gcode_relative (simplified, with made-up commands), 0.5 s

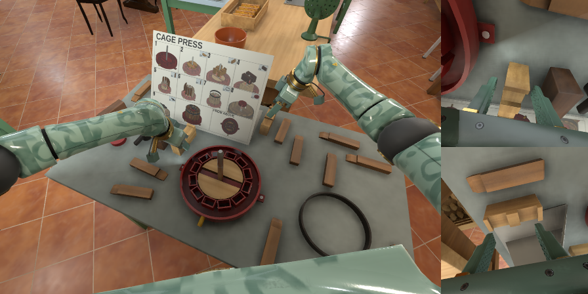R 614 -267 97, 19 29 -94, -83 56 0, 65. L 545 78 38, 28 -20 -94, 57 82 0, 56. Base. Camera 122 -10 593, 57 -8 -82, -13 -99 0

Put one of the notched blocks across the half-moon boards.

T1 G91 G1 X0.0 Y0.0 Z0.0 A0.0 B0.0 C0.0 S64.2
T2 G91 G1 X-0.4 Y0.0 Z3.9 A0.0 B0.0 C0.0 S21.5
